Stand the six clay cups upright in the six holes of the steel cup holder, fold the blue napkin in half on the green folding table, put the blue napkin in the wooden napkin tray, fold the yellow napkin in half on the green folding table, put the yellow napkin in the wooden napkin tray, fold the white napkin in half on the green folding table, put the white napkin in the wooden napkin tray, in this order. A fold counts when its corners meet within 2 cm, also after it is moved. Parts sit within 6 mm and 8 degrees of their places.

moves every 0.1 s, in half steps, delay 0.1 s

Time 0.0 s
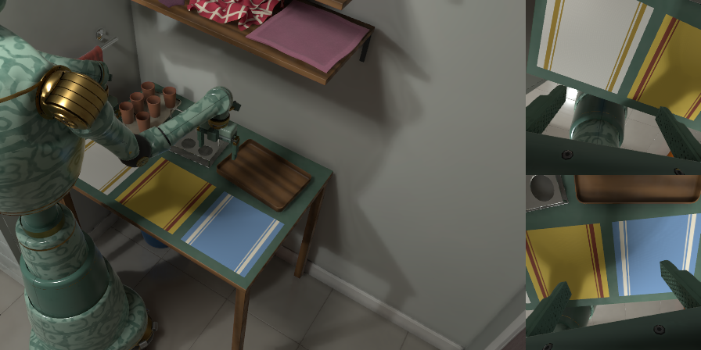C549 R492801532501600500591499459110e436758488 L396802556500600500591500459110e324740563

hold
B501498497
B502493488
B504487477
B506480465
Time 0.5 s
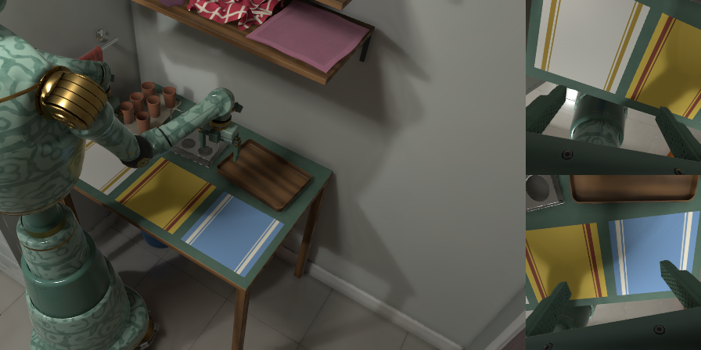C549 R496801527501600499590499456110e439758485 L401802555500600500590500456110e330740564

B508474454
B509468444
B510464437
R500500498 B511460430
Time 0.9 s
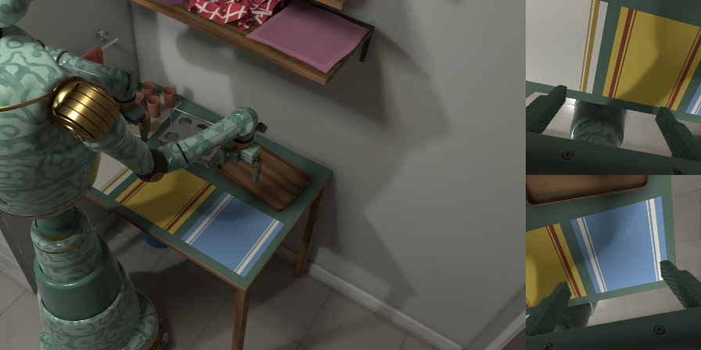C549 R514801507501600499583499444110e449758475 L423802547500600500583500444110e349740565

B511458426
B511455422
B512455421
R499498498 B512455421
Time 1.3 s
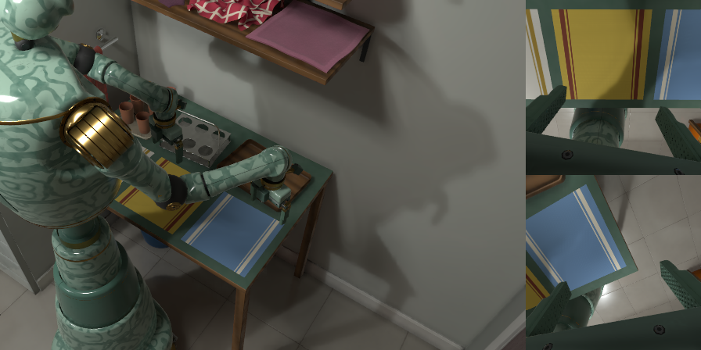C549 R538801463500600499566499425110e468758445 L460802524500600500566500425110e397740560

B511456424
B511459429
L496498499 B510463435
B509467442
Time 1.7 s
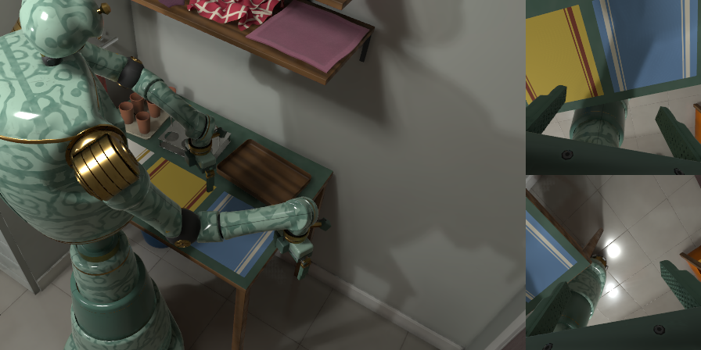C549 R548801426500600499551499414110e476758425 L483802501500600500551500414110e424740550

B508472451
B507478462
B505485474
B502492485
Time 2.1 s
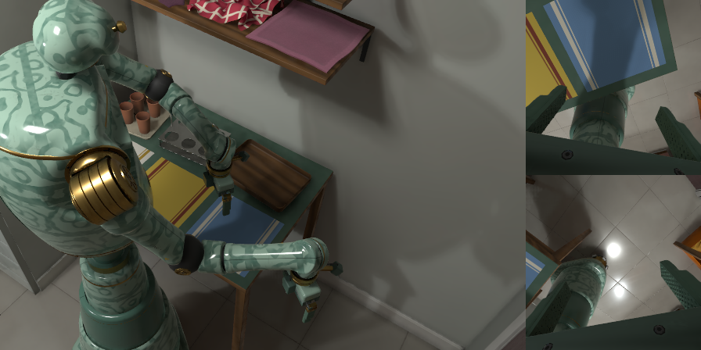C549 R551801399500600500539500408110e479758406 L497802482500600500539500408110e447740538

hold
hold
hold
hold
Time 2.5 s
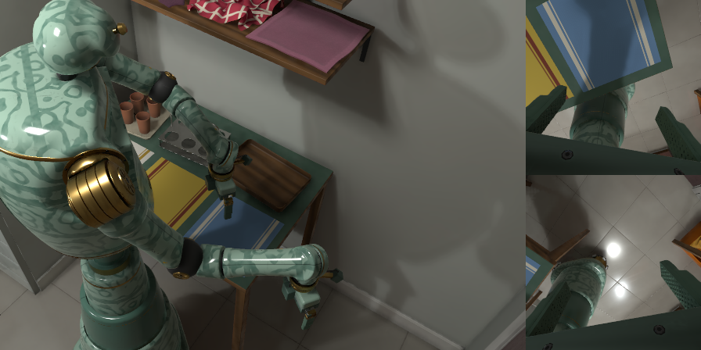C549 R550801397500600499537499407110e479758403 L498802481500600500537500407110e451740535

hold
hold
hold
hold
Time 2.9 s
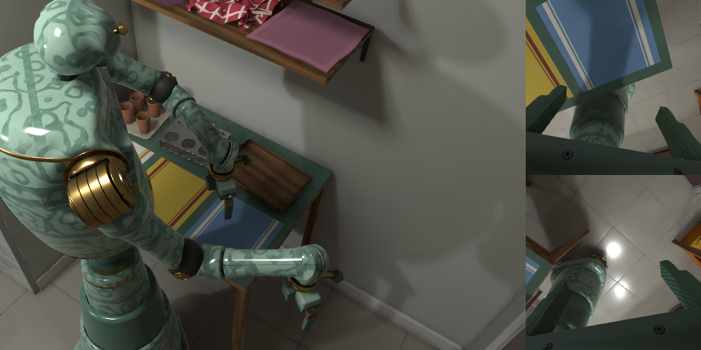C549 R551801396500600499537499407110e479758403 L498802481500600500537500407110e451740535

hold
hold
hold
R500498498497496497500
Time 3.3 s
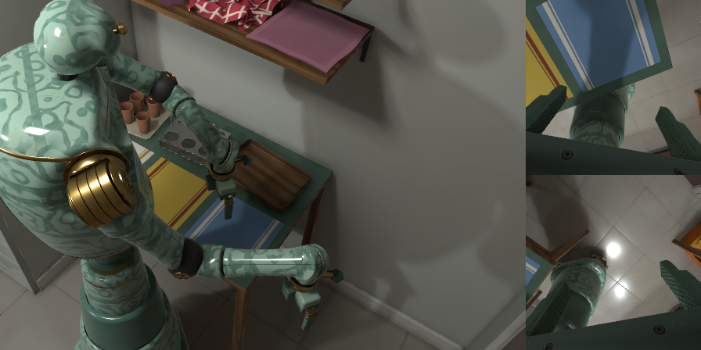C549 R551801396500600499537499407110e479758403 L498802481500600500537500407110e451740535

R504498493493486496500
R509496488485476492500
R517494481480466489500
R521492480472454487500e490508483
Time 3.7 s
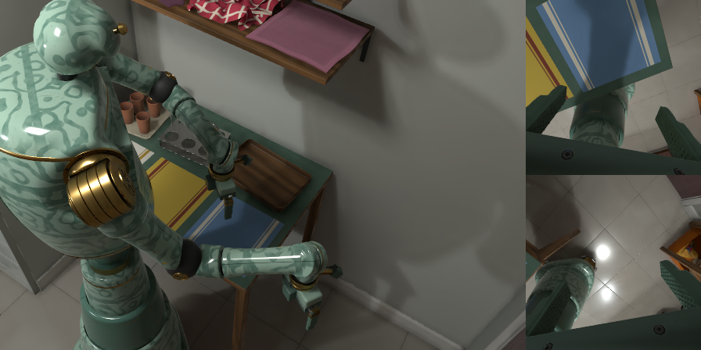C549 R552800395505600492548491413110e479758403 L498802481500600500537500407110e451740535

R527488482466442486500e485510476
R532482487460434485500e483510477
R536476496455422483500e479510477
R543468510449414482500e477510474
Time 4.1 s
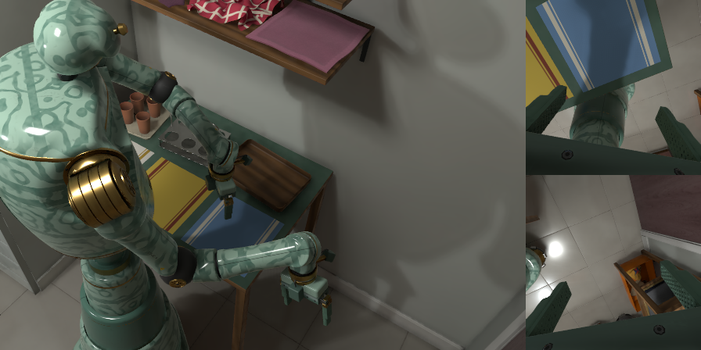C549 R559797391523593472578465448110e476760399 L498802481500600500537500407110e451740535

R552460531443410480500e483508475
R557452555439404479500e488506474
R550448584433398478500
R537448614428392475500
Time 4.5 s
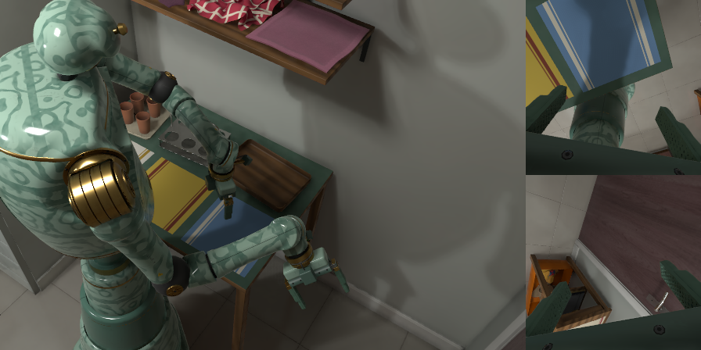C549 R570789400558573463581449527110e473762394 L498802481500600500537500407110e451740535

R516454643424386472500
R484464671423382470500
R447474691420380465500e478504462
R456468662400392454500e496498472
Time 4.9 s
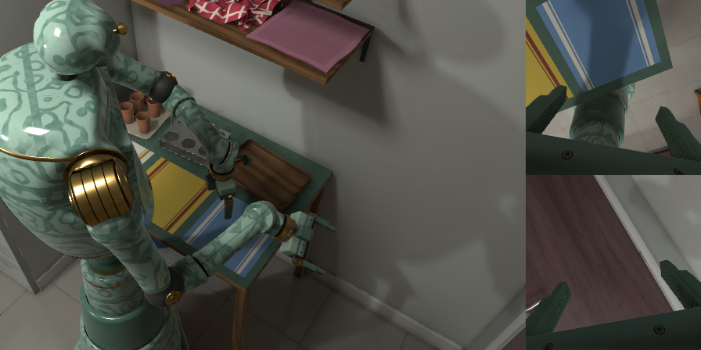C549 R568780438591541502505485599110e468763385 L498802481500600500537500407110e451740535

R500444605366416431500e529488482
R532430571344438412500e552478490
R531434569332448401500e559474493
R517448576325456395500e560472491
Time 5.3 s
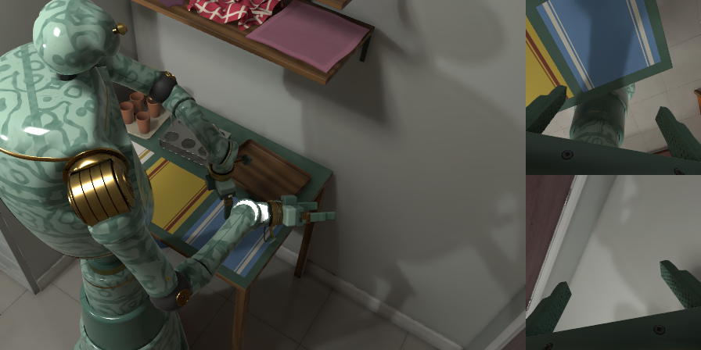C549 R570769455597507525478575562110e473761383 L498802481500600500537500407110e451740535

R499470582327460389500e558470491
R468498593348452396500e544474490
R440530597369442412500e529480488
R426560585382440427500e525484489
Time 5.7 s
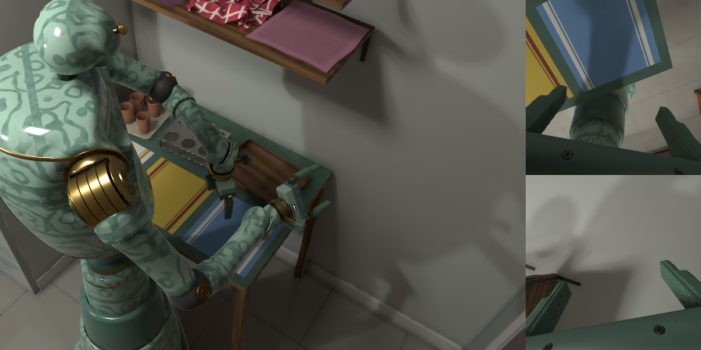C549 R564767477573491568554568451110e485754381 L498802481500600500537500407110e451740535

R422580576399438448500e535476498
R419588571416434472500e551466510
R424590554425438488500e560458516
R431592523426440493500e559454518
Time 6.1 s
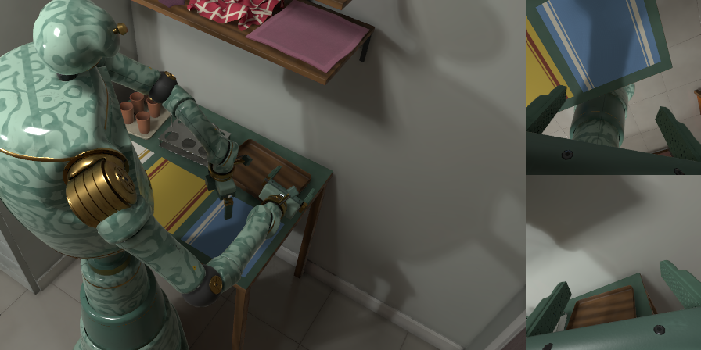C549 R547786492536529588589516458110e494749383 L498802481500600500537500407110e451740535

R445590489428446493500e556452517
R456582461430450492500e550450514
R471572440432454490500e546452513
R487560423434458491500e542452514
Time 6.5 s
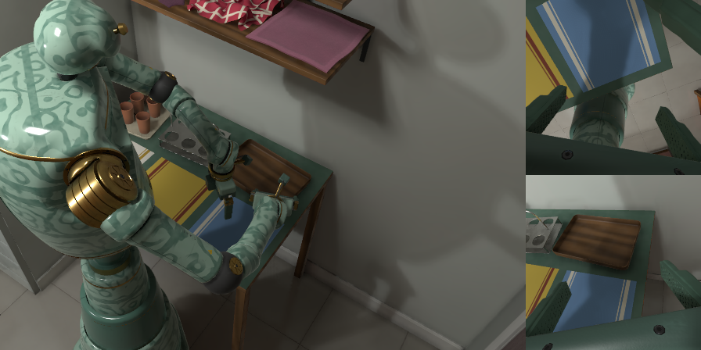C549 R538803487511566574599498487110e502742385 L498802481500600500537500407110e451740535

R500548414438462494500e536454513
R509534408442466493500e532456512
R516524405446472493500e529460509
R521512410452476495500e525464508
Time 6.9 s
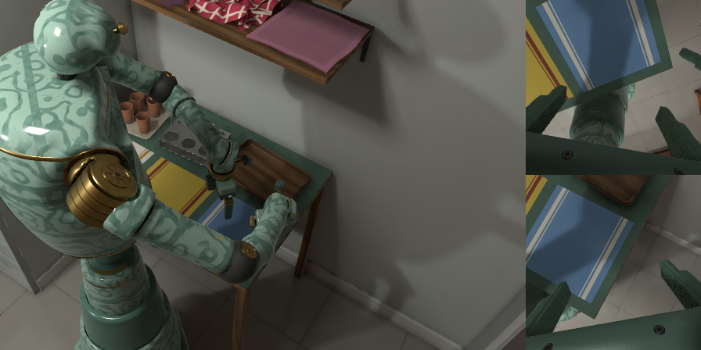C549 R537813468500592540598493517110e509733387 L498802481500600500537500407110e451740535

R526502418458480494500e521468507
R525496428464484496500e517472506
R523494438470488497500e513476507
R520492451476490496500e511480507
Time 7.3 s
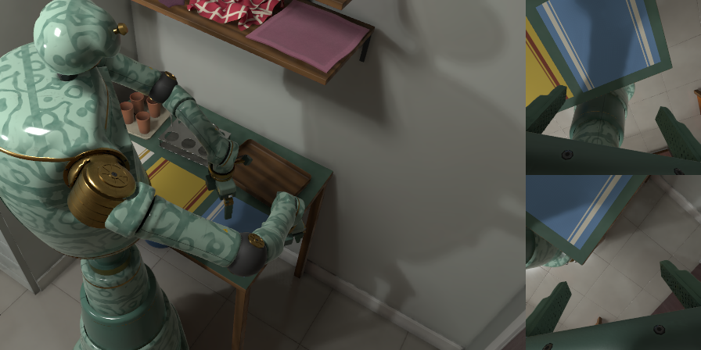C549 R542815451499599512594497533110e514726387 L498802481500600500537500407110e451740535

R517490465482492498500
R509494480488496499500
R504496491
hold
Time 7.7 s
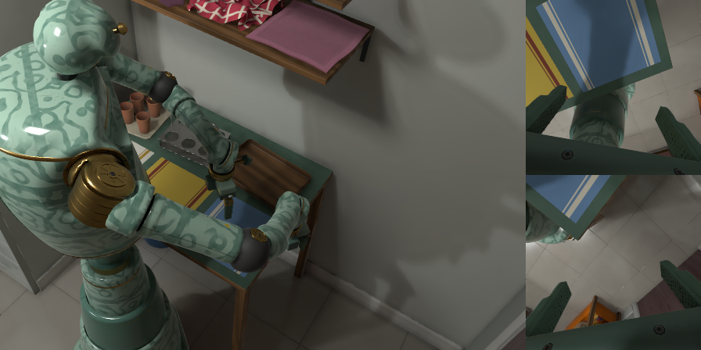C549 R544814444500600500593500538110e515723388 L498802481500600500537500407110e451740535

hold
hold
hold
L492500519
L482502541
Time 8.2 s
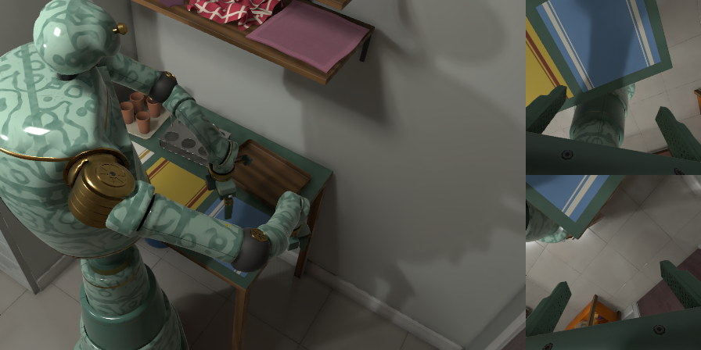C549 R545813444500600500593500537110e515723388 L498802481500600500537500407110e451740535

L470506565500498498500
L462508582
L458508593500496498500
L457508595502496499500
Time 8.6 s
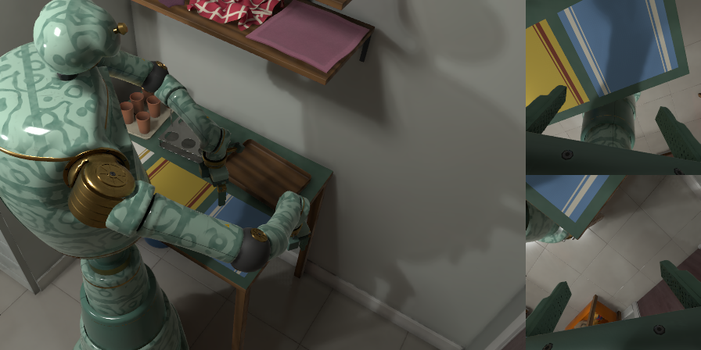C549 R545813444500600500593500537110e515723388 L492803496501600500538500408110e443739546

L457508597502496499500
L457508595
L457506595500498498500
L457508597502498499500
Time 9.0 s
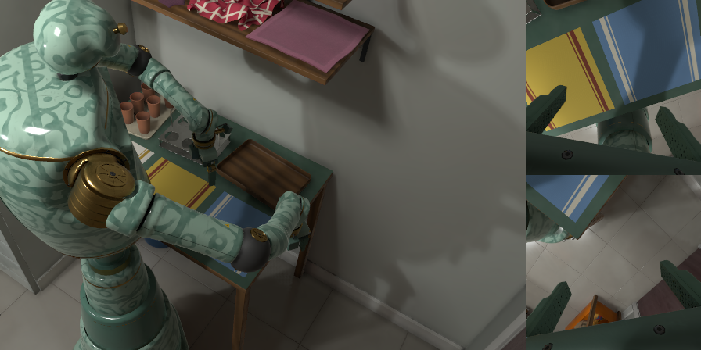C549 R545813444500600500593500537110e515723388 L483805516503600501541500409110e428736560

L454508598502496499500
L457508597
L457508595500498498500
L457508597503496497500
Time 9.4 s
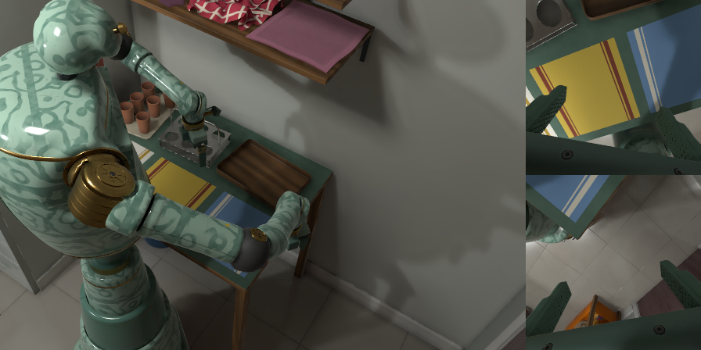C549 R544813444500600500593500537110e515723388 L474807537504600502543500409110e414730570

L457508597
L459506595500498498500
L457506595500498498500
L457508597502496499500
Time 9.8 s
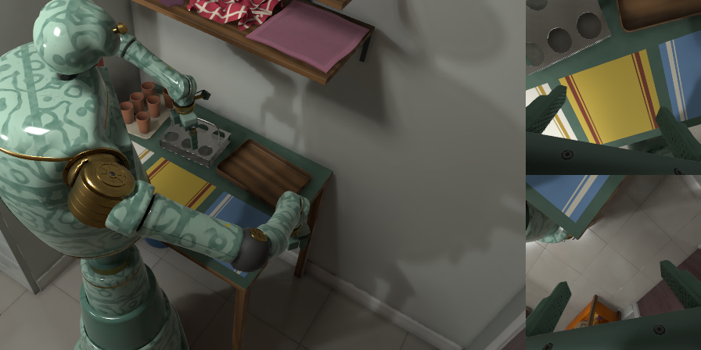C549 R544813444500600500593500537110e515723388 L465809558506600503544500410110e401722576

L458508593502496499500
L461506587
L469504569500498498500
L479502546
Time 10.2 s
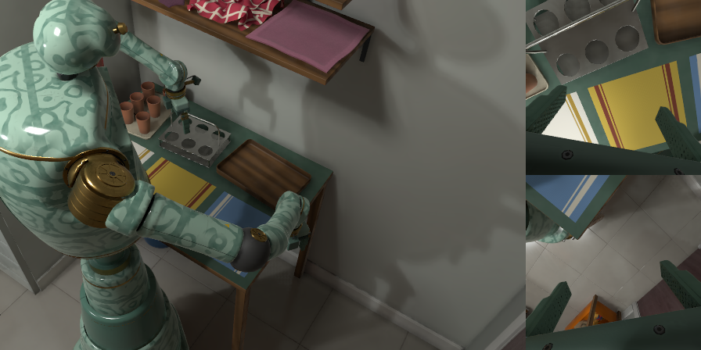C549 R544813444500600500593500537110e515723388 L456810577507600504546500411110e393716578

L488500524
L496500507
hold
hold
hold
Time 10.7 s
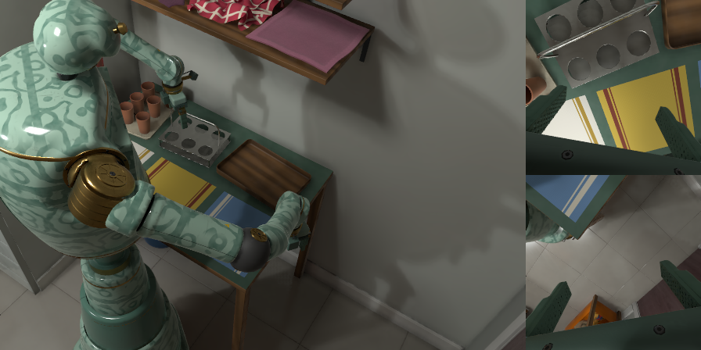C549 R545813444500600500593500537110e515723388 L455811582508600504547500412110e391714578

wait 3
L499498498
hold
Re503502497 Le500500502
hold
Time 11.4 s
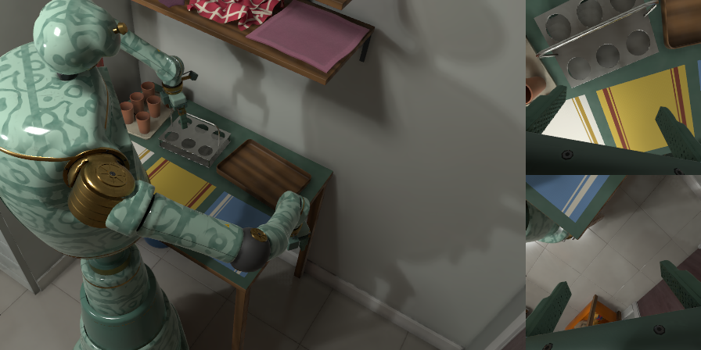C549 R544813444500600500593500537110e515723388 L454811582508600504547500412110e391714579

Re503504495 Le497504503
R500496500
Re504508493 Le495506503
Re506508491 Le495508503
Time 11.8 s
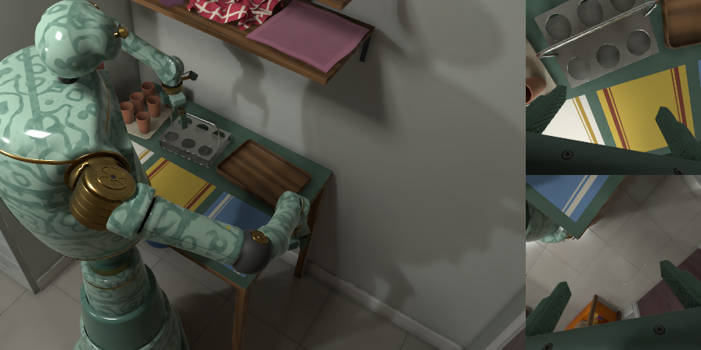C549 R544813444500600500593500537110e516723387 L454811582508600504547500412110e390714579

Re506510491 Le493510503
Re506510491 Le493508503
Re506512491 L500498500e493510503
Re506512491 Le493512504
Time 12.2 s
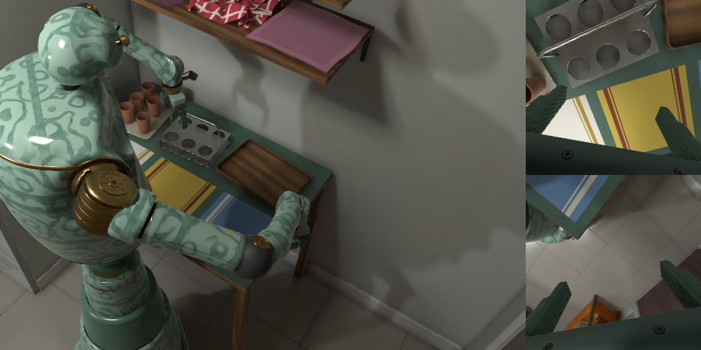C549 R544813444500600500593500537110e517726385 L454811582508600504547500412110e389717580

Re509512490 Le493512504
Re509514490 L500498500e493514504
Re507514489 Le491514504
Re507516489 Le491514502
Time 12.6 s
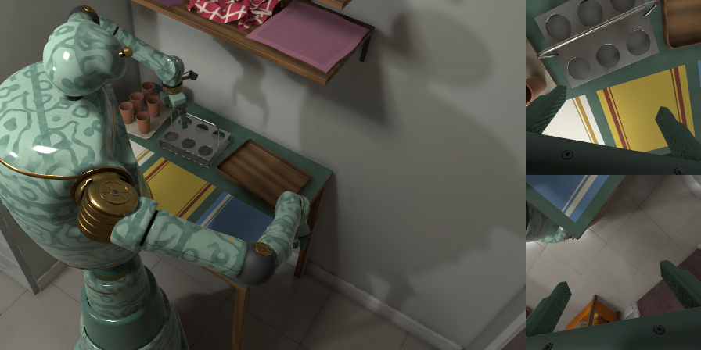C549 R544813444500600500593500537110e519728383 L455810582508600504547500412110e388719581

Re509516490 Le491516502
Re509518490 Le491518502
Re509518490 Le491520502
Re509518490 Le491518502
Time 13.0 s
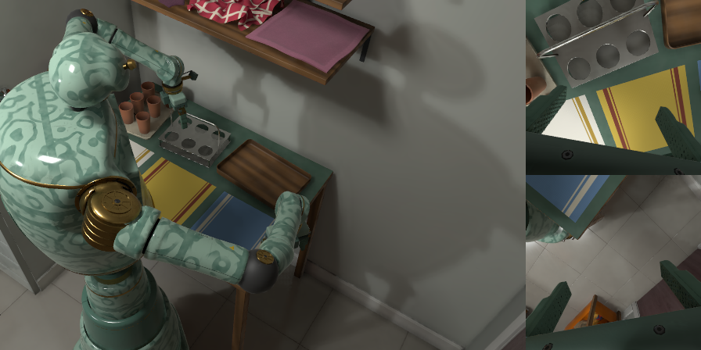C549 R544813444500600500593500537110e520732381 L454810582508600504547500412110e386722581

Re509518490 Le491520502
R498498500e509520490 Le491520502
Re509520490 Le491522502
Re508520492 Le492524500
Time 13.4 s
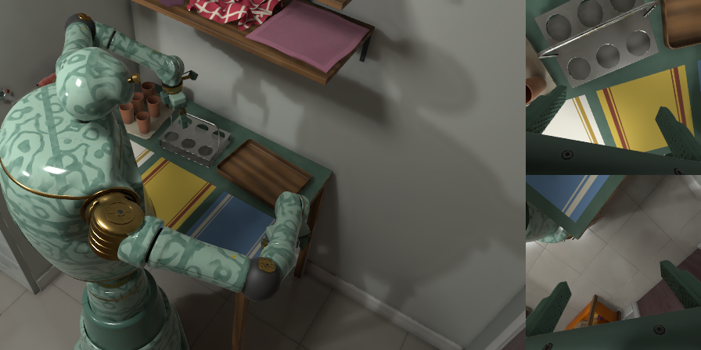C549 R544813444500600500593500537110e522736379 L454810582508600504547500412110e384726582

Re508520494 Le492522500
Re508518494 Le494520501
Re508518494 Le494520501
Re508518494 Le494522501
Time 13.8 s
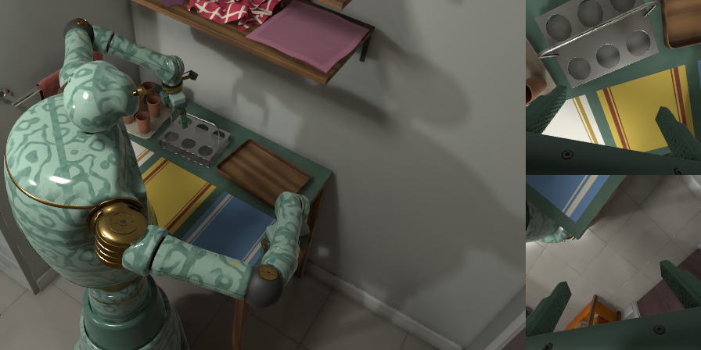C549 R544813444500600500593500537110e524740377 L454810582508600504547500412110e382731582

Re508518494 Le494522499
Re508518494 Le494524499
Re507518496 Le494524499
Re507518496 Le494522499
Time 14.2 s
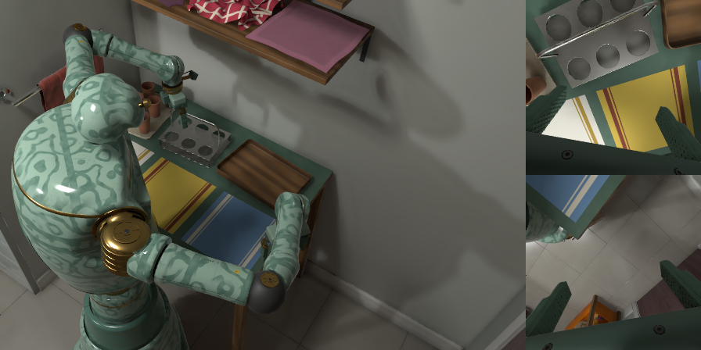C549 R544813444500600500593500537110e525744376 L454810582508600504547500412110e380736582

Re507516496 Le496520499
Re507518496 L500500500e496522499
Re507518496 Le496522499
Re507516496 Le497522497
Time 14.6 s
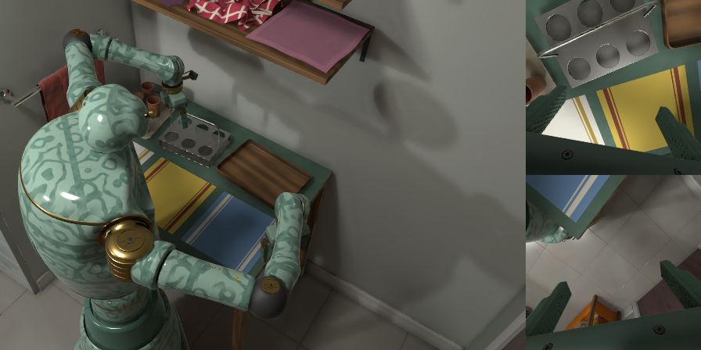C549 R544813444500600500593500537110e527748375 L454810582508600504547500412110e379740581

Re509518496 Le497524497
Re509520496 Le497526497
Re509520496 Le497528497
Re509520498 Le497528497
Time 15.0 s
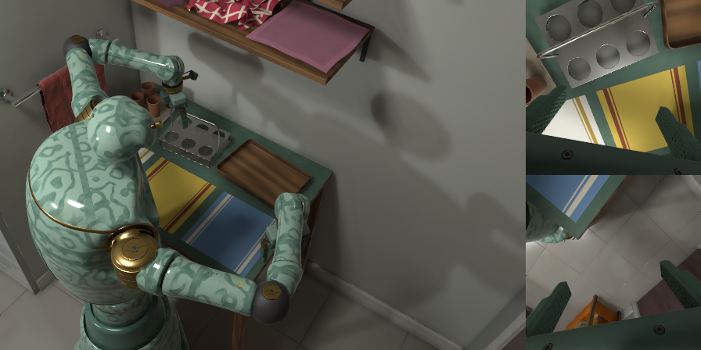C549 R544813444500600500593500537110e529752374 L454810582508600504547500412110e378745581

Re509520498 Le499528498
R498498500e509518498 Le499526498
Re509518498 Le499526496
Re509520498 L500500498e499528496
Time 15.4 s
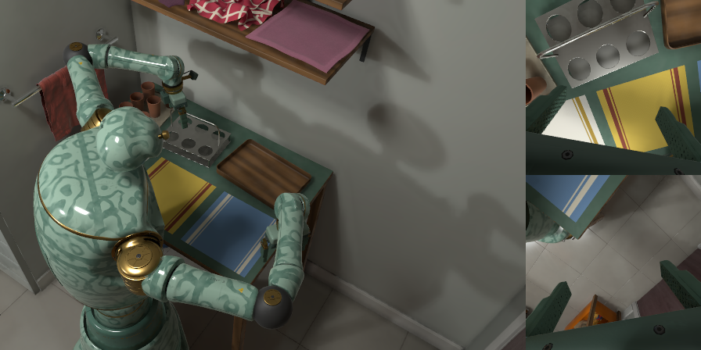C549 R544813444500600500593500537110e530756373 L454810582508600504547500412110e378751580

Re508520500 Le501530496
Re508520500 L500500500e501528496
R498500500500498500500e508518500 Le501524496
Re506516499 Le501522496
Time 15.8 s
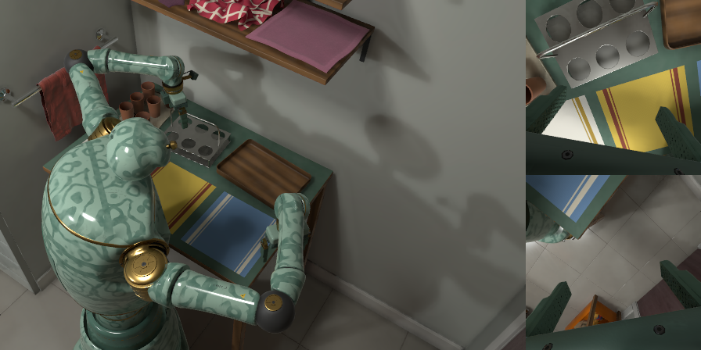C549 R544813444500600500593500537110e532760373 L454810582508600504547500412110e378757579

Re506512501 Le501518496
R500502500e506512501 Le503518497
Re506512501 L500502500e503516497
Re504512501 Le503514497
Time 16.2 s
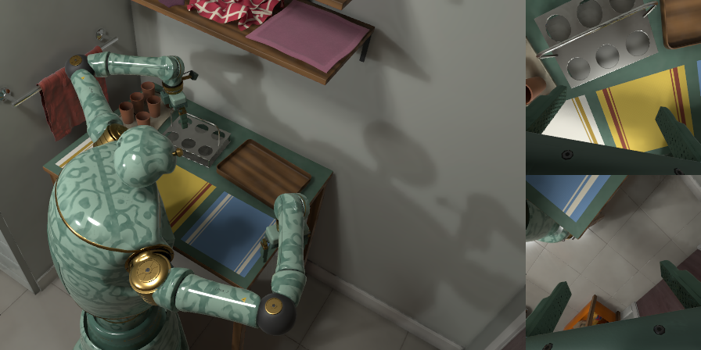C549 R544813444500600500593500538110e534763373 L454810582508600504547500412110e378761578

hold
Re504508501 Le500510498
Re504510501 Le502512499
Re504510501 Le502510499
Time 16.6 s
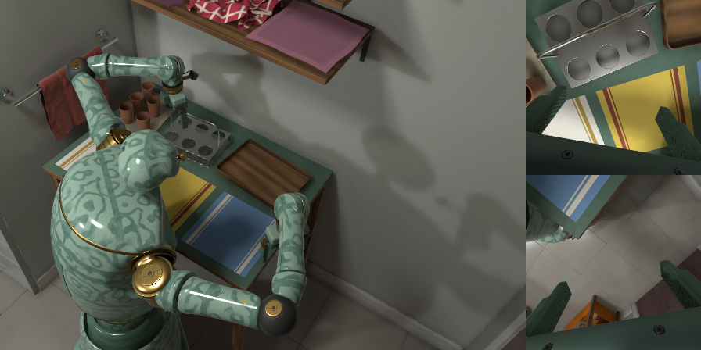C549 R544813444500600500593500538110e534765373 L454811582508600504547500412110e378763577

R500500500e502506500 Le500506498
Re502504500
hold
L500502500
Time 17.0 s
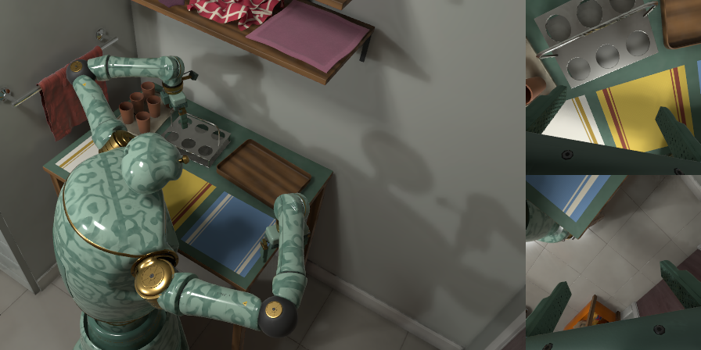C549 R544813444500600500593500538110e535766373 L454811582508600504547500412110e378765577

hold
hold
hold
L485500511500500500497
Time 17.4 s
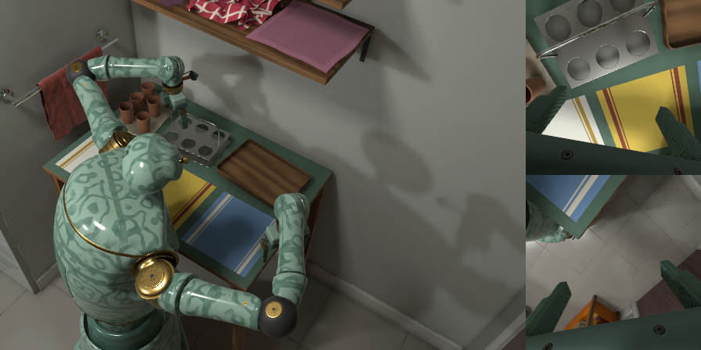C549 R544813444500600500593500538110e535766373 L454811582508600504547500412110e378765577

L467498525502500500490
L449498543
L436500555500498500492
L426500561e455504463
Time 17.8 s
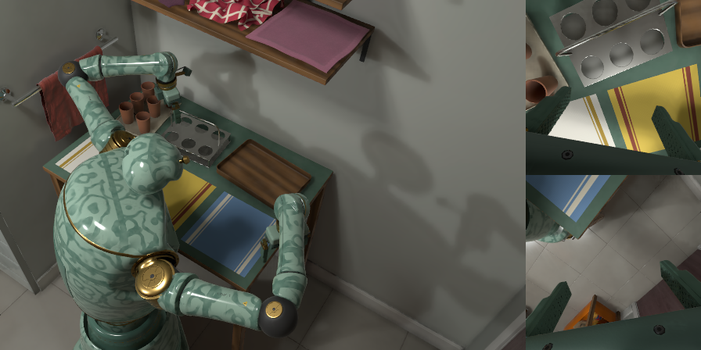C549 R544813444500600500593500538110e535766373 L447811589508600504547500412092e373764572

L424498562500500500493e461510466
L421498564e468510472
L423498564501500502492e474508478
L423500566e481510483
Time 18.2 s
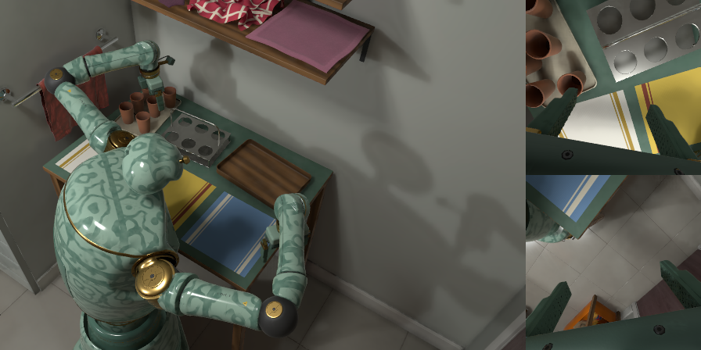C549 R544813444500600500593500538110e535766373 L431811602508600504547499412077e364765565

L426508563501500502497e484516488
L441538550e487526493
L462568532e488534497
L482584516e490540500
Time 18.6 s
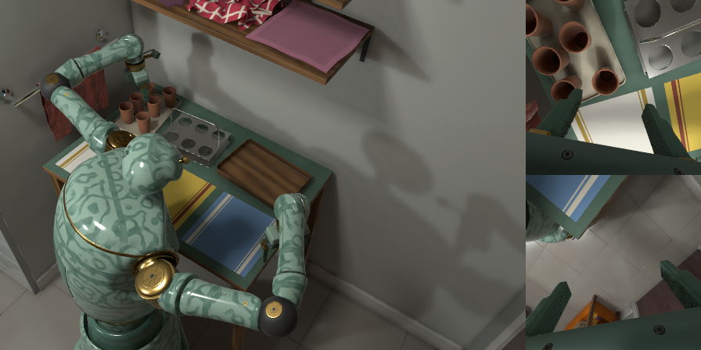C549 R544813444500600500593500538110e535766373 L417816614508600504547500412074e361769562

L495584505
L500568500
L500548498
L499524498
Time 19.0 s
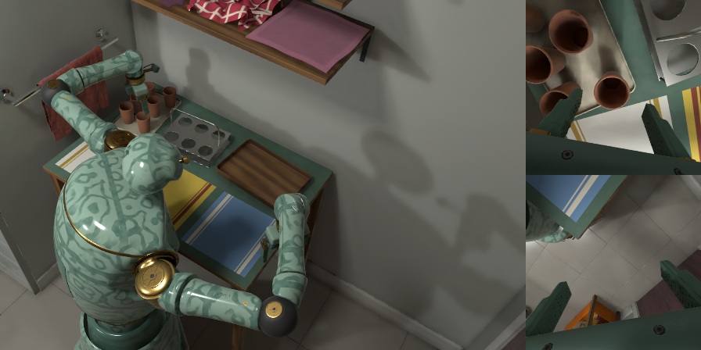C549 R544813444500600500593500538110e535766373 L416832615507600504547500412074e359776563

hold
L500498500
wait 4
L500498502
hold
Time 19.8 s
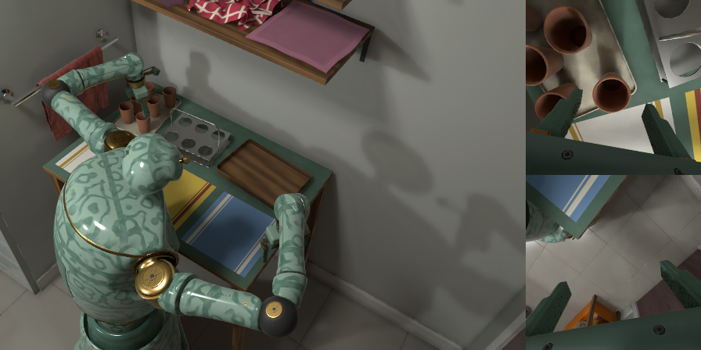C549 R544813444500600500593500538110e535766373 L416834615507600505547501412074e359776563

hold
L498500500
hold
L498508500
L499526498
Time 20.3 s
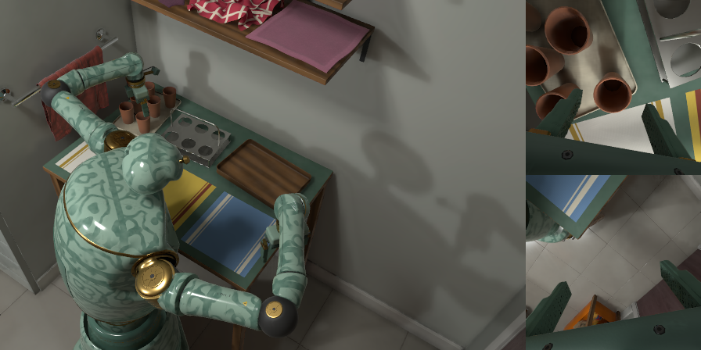C549 R544813444500600500593500538110e535766373 L416834616507600505547501412074e359776563

L500544498e500518502
L500554500e501522504
L498554500e501518504
L499546498e500514502
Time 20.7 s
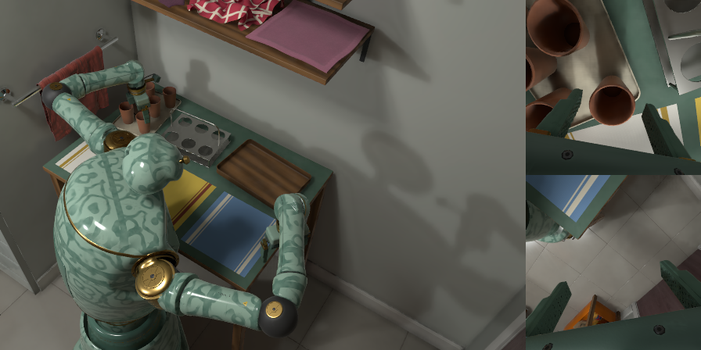C549 R544813444500600500593500538110e535766373 L416844616507600504547501412074e359779563

L499532498500498498489
hold
L498502500500498500482
L500498500500500500500
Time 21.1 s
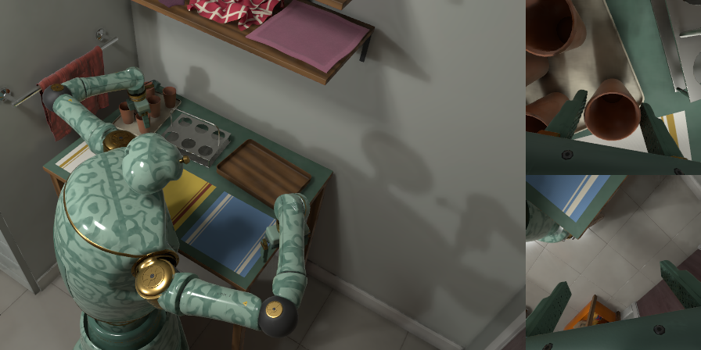C549 R544813444500600500593500538110e535766373 L415850615508600505548500412055e359781564

L500498500500502500500
hold
hold
L500478500
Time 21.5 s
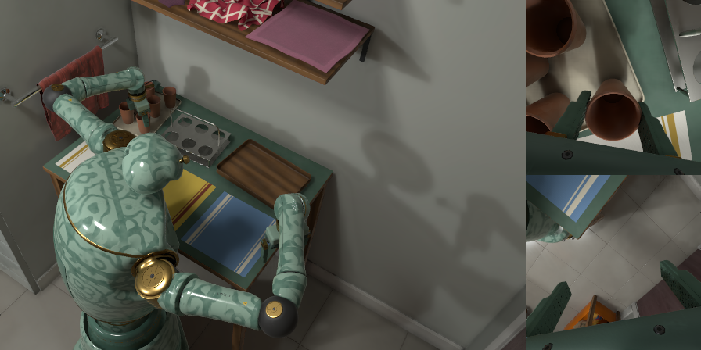C549 R544813444500600500593500538110e535766373 L415850615508600504547500412055e359781564

L502456500
L512436509500496500500
L530426519500492500500e522484522
L553442535500488500500e545490545
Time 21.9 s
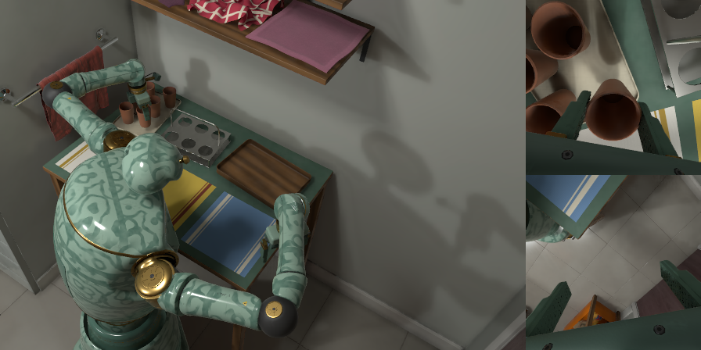C549 R544813444500600500593500538110e535766373 L418838617508600505550500413055e361778565

L574468550500484500500e563502562
L588488556500480500500e577510567
L589496550502478500500e582514562
L595500533502476500500e580520554
